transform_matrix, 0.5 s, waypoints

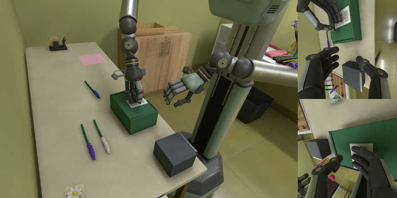R 518 -18 120, 3 50 -87, -3 -87 -50, 22, tips 0 -21 145, 23 20 147, 0 19 146, -23 19 147. L 421 104 170, 58 -24 -78, -77 16 -62, 44, tips 0 32 145, 23 -30 147, 0 -30 147, -23 -30 146. Base. Camera 840 545 602, -46 -67 -59, -86 50 10
right matrix: 0.999 -0.031 0.029 0.518 -0.042 -0.867 0.496 -0.018 0.010 -0.497 -0.868 0.120; gripper: 0.022; thumb: 0.000 -0.021 0.145; index: 0.023 0.020 0.147; middle: 0.000 0.019 0.146; ring: -0.023 0.019 0.147
left matrix: -0.272 -0.771 0.576 0.421 -0.958 0.159 -0.240 0.104 0.094 -0.617 -0.781 0.170; gripper: 0.044; thumb: 0.000 0.032 0.145; index: 0.023 -0.030 0.147; middle: 0.000 -0.030 0.147; ring: -0.023 -0.030 0.146
base: 0.000 0.000 0.000

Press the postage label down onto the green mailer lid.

right matrix: 0.999 -0.040 0.029 0.517 -0.049 -0.867 0.496 -0.031 0.006 -0.496 -0.868 0.106; gripper: 0.023; index: 0.023 0.019 0.147; middle: 0.000 0.019 0.147
left matrix: -0.265 -0.767 0.585 0.420 -0.960 0.151 -0.237 0.102 0.093 -0.624 -0.776 0.170; index: 0.023 -0.030 0.146
